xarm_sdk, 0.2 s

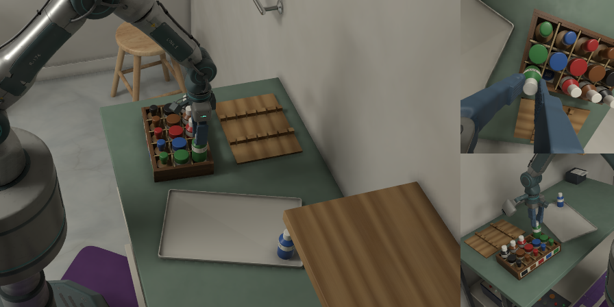R 573 -106 130, 0 2 -100, 37 93 2, 23. Base. Camera -156 -1238 1432, 42 56 -72, 82 -57 4
arm.set_servo_cartesian([573.4, -105.6, 129.5, 178.8, -0.2, 158.4])
arm.set_gripper_position(221)
base.move(0.0, 0.0, 0.0)

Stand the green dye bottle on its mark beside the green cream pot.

arm.set_servo_cartesian([573.0, -105.5, 110.4, 178.7, -0.2, 158.4])
arm.set_gripper_position(175)
base.move(0.0, -0.1, 0.0)
